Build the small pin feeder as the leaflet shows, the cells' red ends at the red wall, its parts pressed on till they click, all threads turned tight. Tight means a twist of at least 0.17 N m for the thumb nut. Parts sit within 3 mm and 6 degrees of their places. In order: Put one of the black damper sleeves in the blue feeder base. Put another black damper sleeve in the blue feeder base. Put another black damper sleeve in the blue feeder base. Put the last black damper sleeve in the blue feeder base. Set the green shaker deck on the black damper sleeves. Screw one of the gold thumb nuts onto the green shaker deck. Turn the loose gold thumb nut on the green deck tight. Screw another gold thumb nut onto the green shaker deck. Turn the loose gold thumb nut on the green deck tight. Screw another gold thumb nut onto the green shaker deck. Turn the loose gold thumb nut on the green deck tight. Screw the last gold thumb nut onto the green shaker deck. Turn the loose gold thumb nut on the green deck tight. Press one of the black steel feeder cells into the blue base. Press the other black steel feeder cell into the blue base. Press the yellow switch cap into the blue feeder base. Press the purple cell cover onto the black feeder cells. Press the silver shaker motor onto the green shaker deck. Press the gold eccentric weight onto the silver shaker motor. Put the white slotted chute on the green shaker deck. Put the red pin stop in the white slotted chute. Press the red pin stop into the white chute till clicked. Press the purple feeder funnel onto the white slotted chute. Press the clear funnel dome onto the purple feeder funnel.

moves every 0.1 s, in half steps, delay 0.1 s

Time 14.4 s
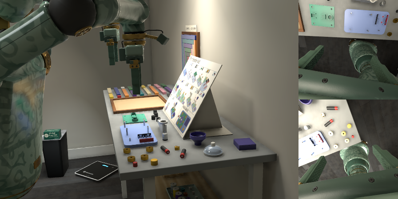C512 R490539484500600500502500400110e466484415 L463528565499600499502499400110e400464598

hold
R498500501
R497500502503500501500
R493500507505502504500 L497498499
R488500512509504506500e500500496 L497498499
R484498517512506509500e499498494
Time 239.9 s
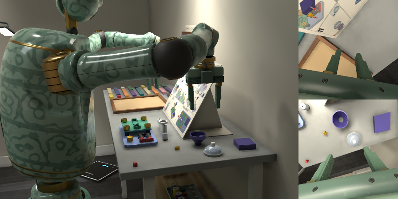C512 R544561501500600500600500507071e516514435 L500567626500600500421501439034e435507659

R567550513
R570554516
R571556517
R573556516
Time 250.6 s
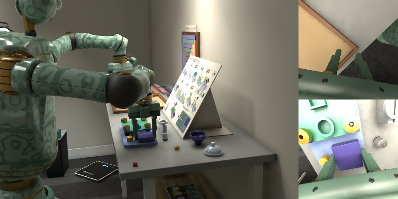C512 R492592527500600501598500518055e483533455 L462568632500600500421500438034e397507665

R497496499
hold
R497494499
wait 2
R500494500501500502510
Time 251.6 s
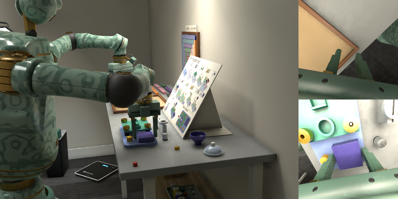C512 R491591527499600501598501518063e483532454 L462567632500600500421500438034e397507665

R493448504
R494438509
R528456516499500498500
R566482520
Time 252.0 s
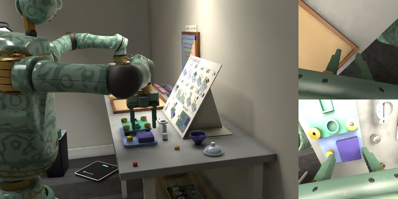C512 R492580529500600501598500518063e485524456 L462567632500600500421501438034e397507665

R579502522498500501500
R573510519
R552514515499500498500
R531516509
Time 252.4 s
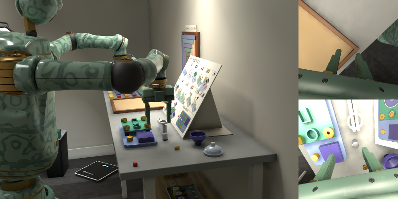C512 R507580533499600500598501518063e486526464 L462568632500600500421501438034e397507665

R515512505
hold
hold
R499498498
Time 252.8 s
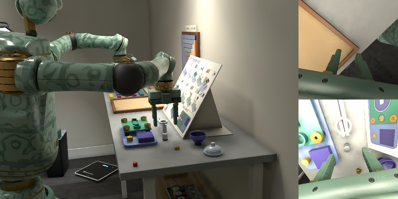C512 R510582534500600500598500518063e486527466 L462567632500600500421501438034e397507665

R499498498500500500472
hold
R500500500
hold
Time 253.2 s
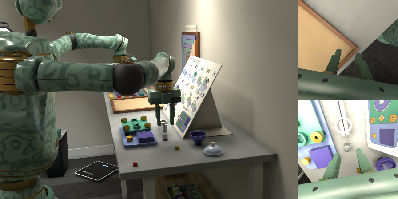C512 R510582534500600500598500518035e486527466 L462568632500600500421500438034e397507665

hold
R495508499
R492520495
R492532495
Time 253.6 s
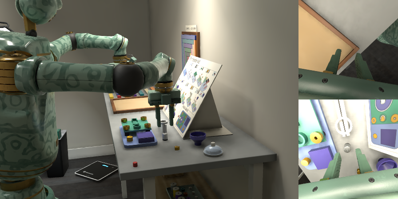C512 R510584534500600500598500518035e485528465 L462568632500600500421500438034e397507665

R496540498e496534498
R499536498
R500524500
R498512501
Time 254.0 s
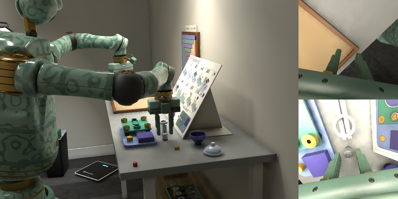C512 R509592533499600500598501518035e485534465 L462568632500600500421500438034e397507665

R497504499
hold
hold
R500498500500500500465
hold
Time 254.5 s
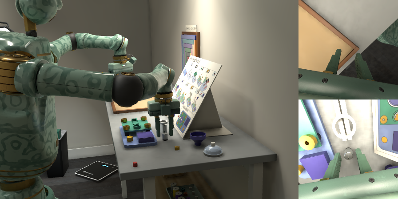C512 R509592533500600500598500518033e485534465 L462568632500600500421500438034e397507665

hold
hold
R499496498
R499480498
R497460502
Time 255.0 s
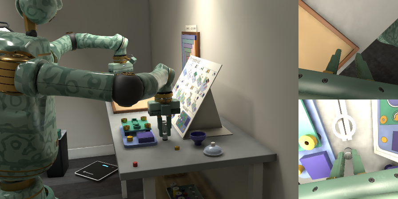C512 R509592533499600500598501518018e485533465 L462568632500600500421500438034e397507665

R487436506
R473422509
R446432519
R420454530500500500500
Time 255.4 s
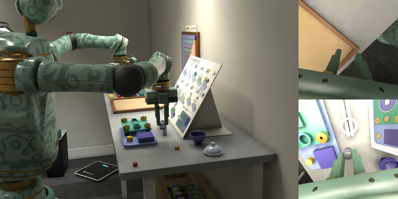C512 R505578535500600500598500518018e486523465 L462568632500600500421500438034e397507665

R410474534
R414488532
R437502524
R460514515
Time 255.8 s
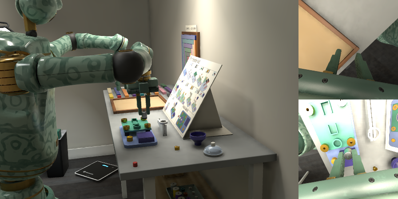C512 R487573542501600500598500518018e486519470 L462568632500600500421500438034e397507665

R481512507
R494504501
hold
hold
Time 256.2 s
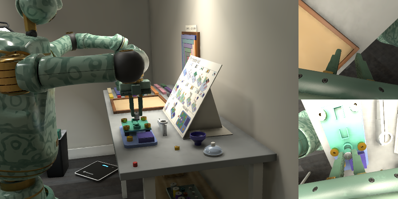C512 R484575543500600500598500518018e486519471 L462568632500600500421500438034e397507665

R499512498
R496526498
R496528498
R499520498
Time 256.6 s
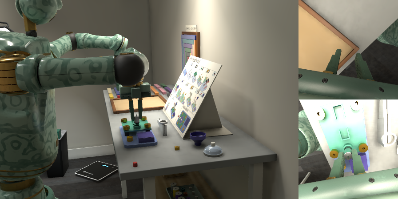C512 R483579543500600500598500518018e486522470 L462568632500600500421500438034e397507665

R499510498
hold
hold
R499510498
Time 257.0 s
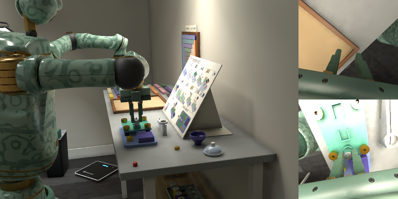C512 R483581543500600500598500518018e486524470 L462568632500600500421500438034e397507665

R499520498
R500524500
R499524498
R499526498
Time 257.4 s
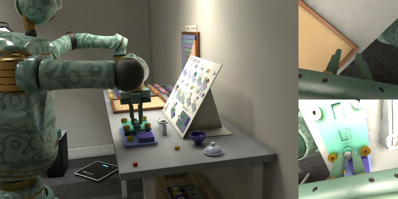C512 R483583543501600501598499518018e486525470 L462567632501600500421501438034e397507665

hold
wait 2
R499516498
R499510498
R499502498
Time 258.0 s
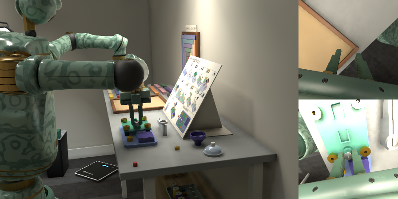C512 R483583543500600501598500518018e486525470 L462568632500600500421501438034e397507665

R499498498
R499496498
hold
hold
R499496498498500501514
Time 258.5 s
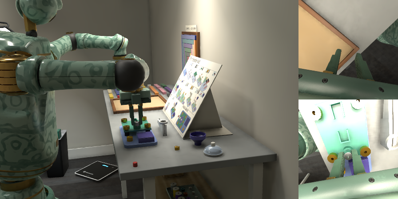C512 R483583543500600501598500518018e486525470 L462567632500600500421500438034e397507665

hold
hold
hold
R498490501
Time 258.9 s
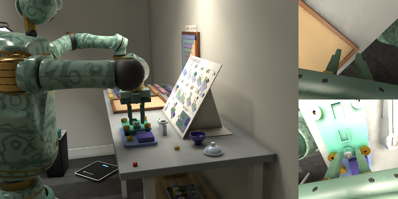C512 R483583543500600500598500518032e486525470 L462567632500600500421501438034e397507665

R498472501
R506452494502508499500
R519436481502520499500e499458479
R538452463500538500500e498466466
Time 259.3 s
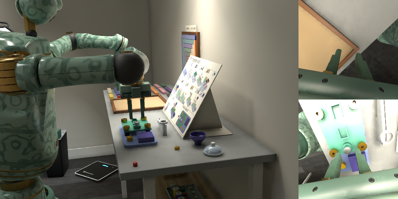C512 R485573541500600500599500511032e486518468 L462567632500600500421500438034e397507665

R558492446500558500500
R571524436500570500500
R573534432500572500500
R571534433500572500500
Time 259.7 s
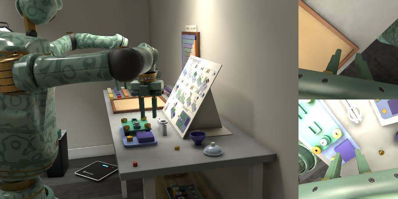C512 R499576528500600500593500463032e485517457 L462568632500600500421500438034e397507665

R571534433499572498500
R568532435499570498500
R562530441500564500500
R551524453500552500500
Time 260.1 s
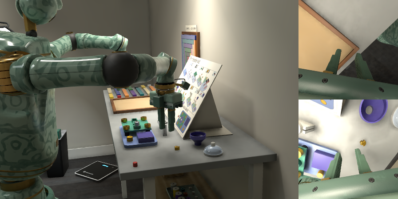C512 R514583514499600500562501421032e483519449 L462567632500600500421501438034e397507665

R536516466499536498500
R519508481499520498500
hold
hold
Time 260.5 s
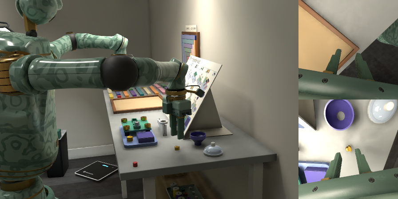C512 R520586509499600500546500411032e483520448 L462567632500600500421501438034e397507665

hold
hold
R496510498500498500500
R493522497500496500500
R495532499500496500500
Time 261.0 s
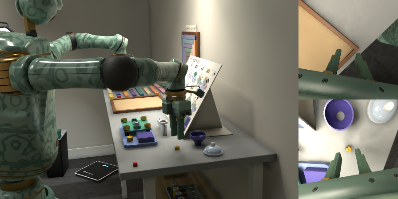C512 R519587509500600500547500412032e482522447 L462568632500600500421500438034e397507665

R497538499
R498534501
R498524501
R499512498
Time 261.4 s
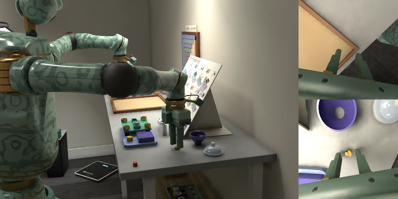C512 R519595509499600500549500413032e483526448 L462568632500600500421500438034e397507665

hold
hold
hold
R500498500500500500468
hold
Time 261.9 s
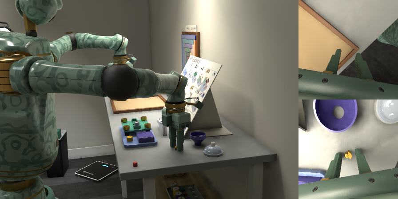C512 R519596509499600500549500413032e482526448 L462568632500600500421500438034e397507665

hold
hold
R498490501
R498474501
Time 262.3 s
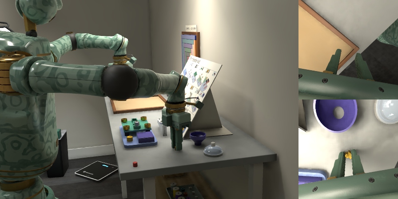C512 R519596509499600500549500413016e483526448 L462568632500600500421500438034e397507665

R489458509502502499500
R471448525500506500500
R453446543500512500500
R440452555500516500500
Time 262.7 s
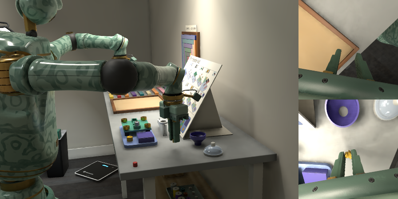C512 R515586513500600500546500411016e483519449 L462567632500600500421500438034e397507665

R434460561500518500500
R433462562500518500500
R433462562500516500500
R433460562501516502500
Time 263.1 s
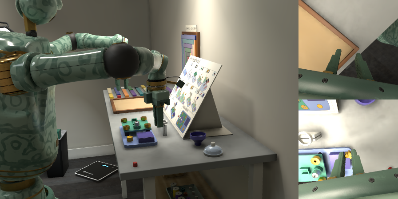C512 R501577526501600500533499406016e484511458 L462568632500600500421500438034e397507665

R434466561501518502500
R438476559500516500500
R449492547500514500500
R463508532501510502500
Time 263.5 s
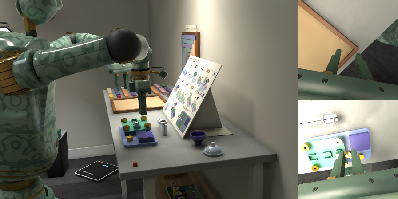C512 R487571539500600499522499402016e484503469 L462568632500600500421500438034e397507665

R480512517
R493506507502502499500
hold
R499498498500500500500
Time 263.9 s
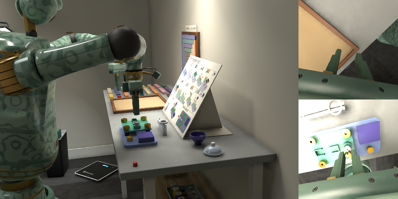C512 R483573543500600500518500402016e484504471 L462568632500600500421500438034e397507665

hold
hold
R499512498
R501526497
R501528497
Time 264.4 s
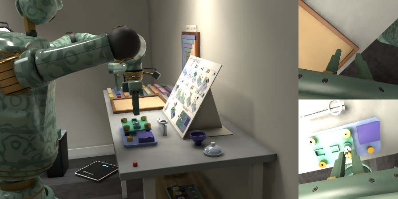C512 R483575543500600500518500402016e484506471 L462567632500600500421501438034e397507665

R499520498
R497510499
hold
hold
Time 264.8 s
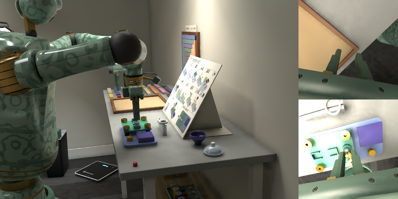C512 R483578542500600500518500402016e485507471 L462567632500600500421501438034e397507665

R497502499
R497498499
R497502499
R498506501
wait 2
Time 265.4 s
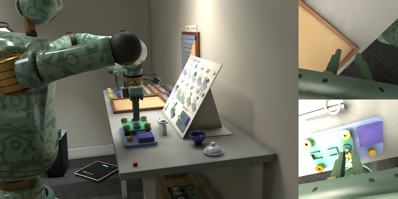C512 R483579543500600500518500402016e485508472 L462568632500600500421500438034e397507665

hold
R499506498
R499516498
R499518498
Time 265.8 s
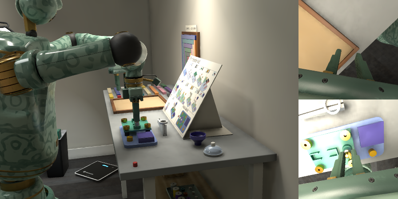C512 R483580543500600500518500402016e485508472 L462567632500600500421501438034e397507665

R499524498
hold
R499524498
hold
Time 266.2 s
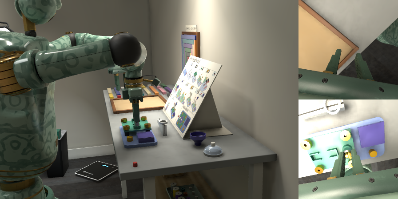C512 R483580543501600500518500402016e485508472 L462567632501600500421501438034e397507665

hold
R499516498
R499508498
R499502498
R499498498
R497496499
